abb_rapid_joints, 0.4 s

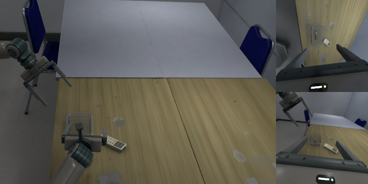R joints 38 20 -58 101 -99 39 -38, 548 163 205, 10 95 -31, 99 -11 -1, 128. L joints -31 49 28 143 55 -70 126, 419 407 212, 62 -20 -76, 78 23 58, 128. Torso joints 774. Camera 532 -1003 1141, 15 83 -54, 99 -12 8
T_ROB_R: MoveAbsJ [37.6,20.1,-58.0,100.5,-99.5,38.7,-38.3], vmax, fine, tool0;
T_ROB_R: g_MoveTo 128.0;
T_ROB_L: MoveAbsJ [-31.2,49.2,28.3,142.7,54.7,-70.2,125.6], vmax, fine, tool0;
T_ROB_L: g_MoveTo 128.0;
Set_torso [773.6];

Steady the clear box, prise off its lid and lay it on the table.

T_ROB_R: MoveAbsJ [29.1,14.7,-62.0,92.0,-100.3,30.2,-51.9], vmax, fine, tool0;
T_ROB_L: MoveAbsJ [-22.7,46.6,8.2,140.2,34.3,-74.0,124.3], vmax, fine, tool0;
